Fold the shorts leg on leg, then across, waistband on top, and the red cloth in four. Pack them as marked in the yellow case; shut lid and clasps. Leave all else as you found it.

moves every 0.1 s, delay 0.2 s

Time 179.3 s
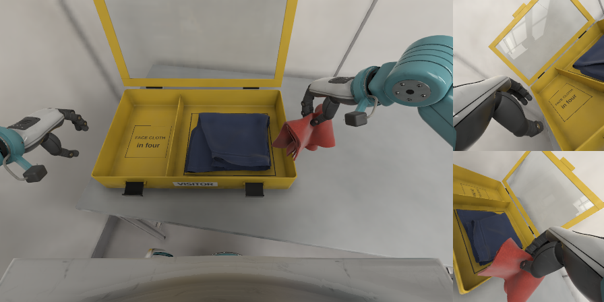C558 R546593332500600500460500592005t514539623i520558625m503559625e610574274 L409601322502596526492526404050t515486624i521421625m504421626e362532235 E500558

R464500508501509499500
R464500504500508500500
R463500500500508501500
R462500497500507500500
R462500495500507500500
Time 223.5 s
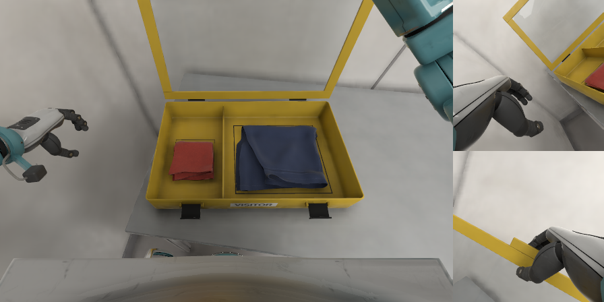C558 R517541394466585540501458591028t515525624i521568626m504569626e579544305 L409601322502596526492527404050t515486624i521421625m504421626e363531235 E500558

B492500500
Ri500500499 B493500500
B494500500
B495500500
Ri500501500 B497500500
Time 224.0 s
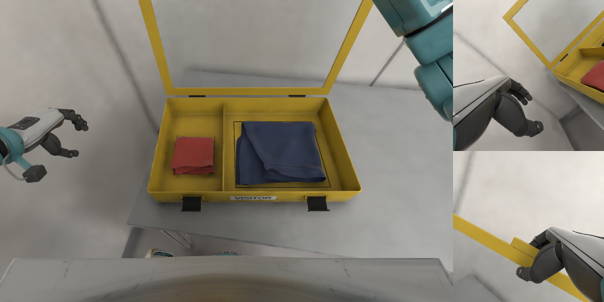C558 R517541394466585540501458591028t515525624i521567625m504569626e579544305 L409601322502596527492527404050t515486624i521421625m504421626e363531235 E500558

hold
B499500500
B498500500
B497500500
B495500500
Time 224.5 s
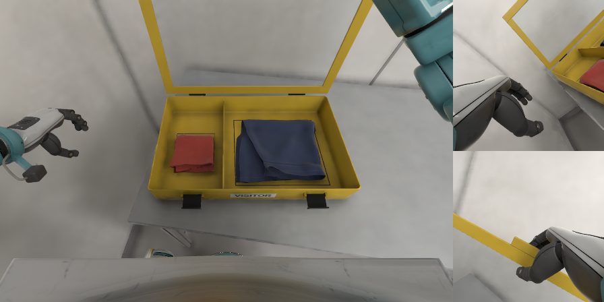C558 R517541394466585540501458591028t515525624i521568625m504569626e579544305 L409601322502596526492526404050t515486624i521421625m504421626e363531234 E500558

B493500500
B492500500
B491500500
B491500501
B491500501
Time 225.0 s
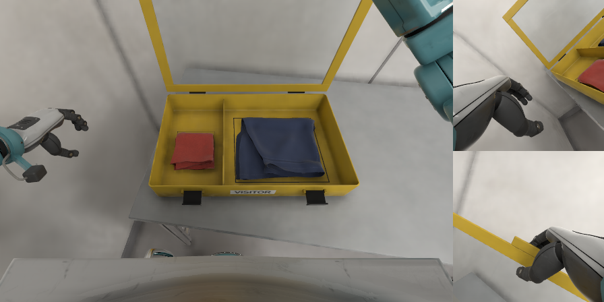C558 R517541394466585540501458591028t515525624i521568625m504569626e579544305 L409601322502596526492527404050t515486624i521421625m504421626e363531235 E500558

B490500500
B490500500
B490500500
B491500500
B492500500
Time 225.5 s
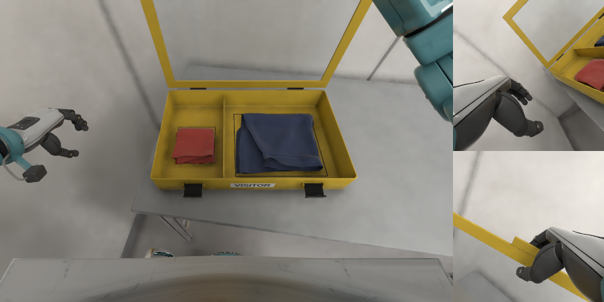C558 R517541394466585540501458591028t515525624i521568625m504569626e579544305 L409601322502596527492527404050t515486624i521421625m504421626e363531235 E500558

B493500500
B495500500
B496500500
hold
hold
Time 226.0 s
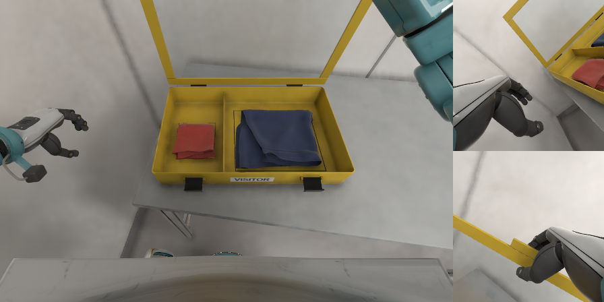C558 R517541394466585540501458591028t515525624i521568625m504569626e579544305 L409601322502596527492527404050t515486624i521421625m504421626e363531235 E500558

B499500500
hold
hold
B499500500
B498500500
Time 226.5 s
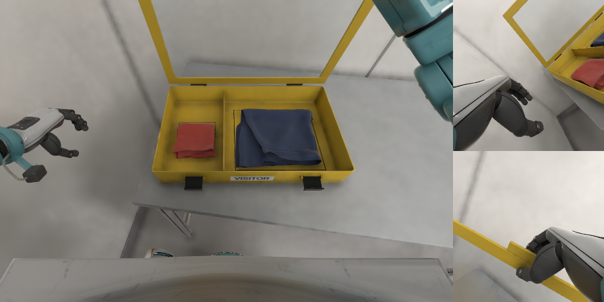C558 R517541394466585540501458591029t515525624i521568625m504569626e579544305 L409601322502596527492527404050t515486624i521421625m504421626e363531235 E500558

B497500500
B497500500
B496500500
B496500500
B496500500
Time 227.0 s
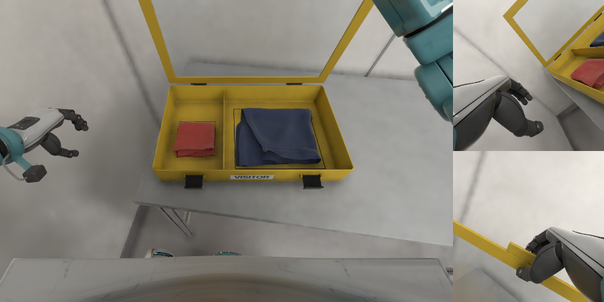C558 R517541394466585540501458591029t515525624i521568625m504568626e579544305 L409601322502596526492527404050t515486624i521421625m504421626e363531235 E500558

B496500500
B496500500
B495500501
B495500501
Rt501501500 B495500500
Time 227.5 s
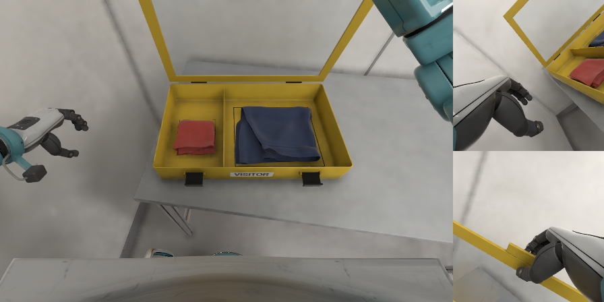C558 R517541394466585540501458591029t515525624i521568625m504569626e579544305 L409601322502596526492527404050t515486624i521421625m504421626e363531234 E500558

B495500500
B495500500
B495500500
B495500500
B495500500
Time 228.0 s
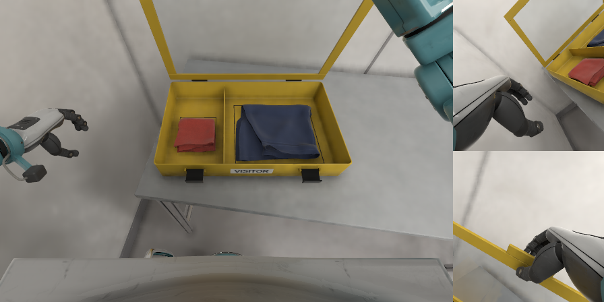C558 R517541394466585540501458591029t515525625i521568625m504569626e579544305 L409601322502596526492527404050t515486624i521421625m504421626e362531235 E500558

B495500500
B495500500
B495500500
B495500500
B495500500
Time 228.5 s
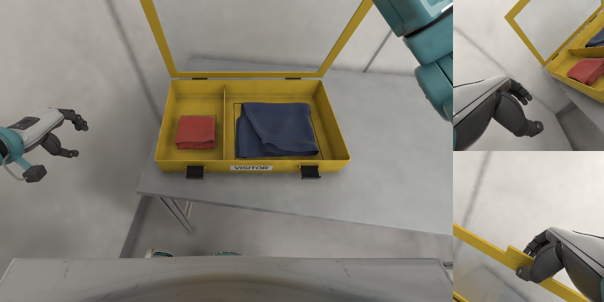C558 R517541394466585540501458591029t515525625i521568625m504569626e579544305 L409601322502596526492527404050t515486624i521421625m504421626e363531235 E500558

B496500500
Rt500502499 B497500500
B497500500
B497500500
Rt499501500 B497500500
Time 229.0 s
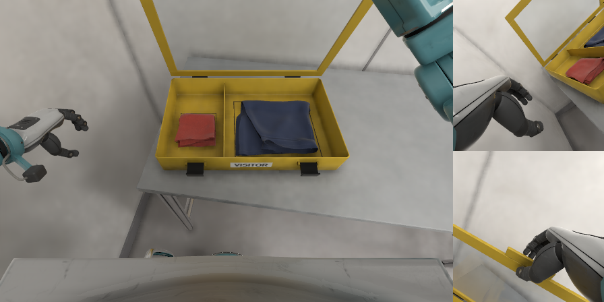C558 R517541394466585540501458591028t515525624i521568625m504569626e579544305 L409601322502596527492527404050t515486624i521421625m504421626e363531235 E500558

hold
R500500500 B498500500
Rt500501500
hold
hold
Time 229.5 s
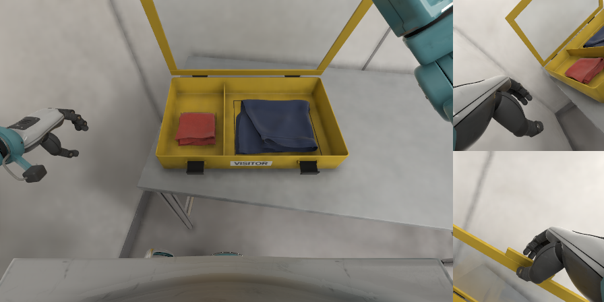C558 R517541393466585540501458591028t515526624i521568625m504569626e579544305 L409601322502596526492527404050t515486624i521421625m504421626e363531235 E500558

hold
R500501495501500500500 L501501498501500499500m500499500
R501503488 L503502495502500499500t500502500i500498500m500498500
R501506481502500500500 L505503493503500498500
R501508476503500500500 L507505491504499497500t500502500i500498500m500498500
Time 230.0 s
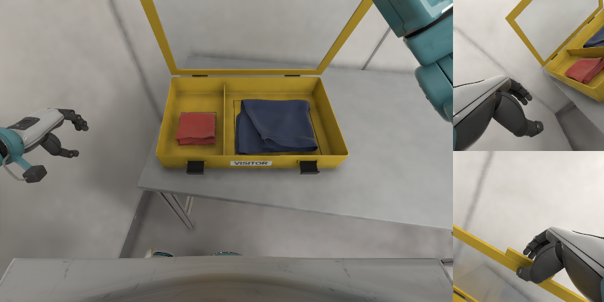C558 R518541391466585541501457590028t515526624i521568625m504569626e581546304 L410601321503596528492528404051t515486624i521420625m504420626e363531234 E500558

R501510471504500500500 L510507488505499496500t500502500i500498500m500498500
R501512468504500500500 L512508486506500496500t500502500i500498500m500498500
R501514466504500500500t501500500 L514509485507500496500t500503500i500498500m500498500
R501516467504500500500 L517511485507500496500i500498500m500498500
R500517468505500500500e516516487 L519513485507501496500t500503500i500497500m500497500
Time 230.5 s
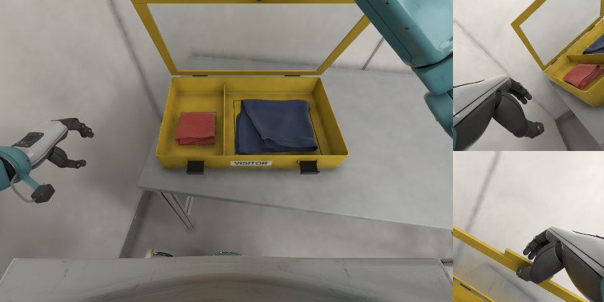C558 R518546378466582546501451587028t515525624i521568625m504569626e590555299 L415604316508593536495536407056t515489624i521418625m504418625e362532233 E500558

R499519468505500500500e515515486 L520514485507501496500
R499520468504500500500t500502500 L522514485508501497500t500503500i500497500m500497500
R500521469504500500500 L523512486508501497500
R500523471504500500500t500503500 L523512487507501497500t500503500i500497500m500497500
R500524472504500500500 L523512488507501497500i500498500m500498500
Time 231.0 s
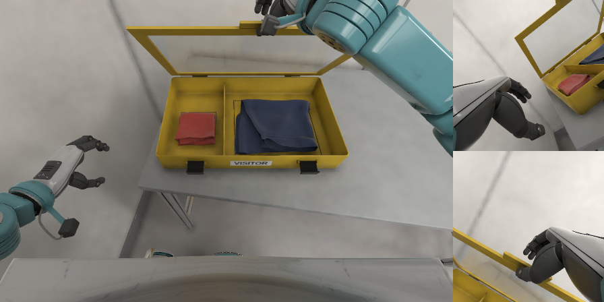C558 R518556361466577554502444583030t515524625i521568625m504569626e597565291 L426611308515586548497549413063t515492624i521414625m504414625e363543238 E500558

R499525473504500499500 L523512489508501497500t501503500i500497500m500497500
R499526474505500499500t500504499 L524513490508501496500
R500527475505500500500 L525513492507502496500t500504500i500497500m500497500
R500527476504500500500e508517480 L526513494507502497500t500502500
R500529477504500500500 L527513495507502498500t500504500i500497500m500496500
